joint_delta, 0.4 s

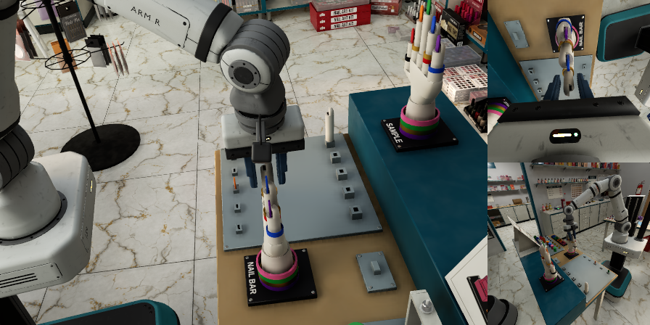R joints 30 23 96 10 65 63, 526 -226 191, 2 17 -98, -99 13 0, 33. Torso joints 421. Camera 430 -781 649, 9 79 -60, 97 -20 -12

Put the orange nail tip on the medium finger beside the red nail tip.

R454434502478547563482
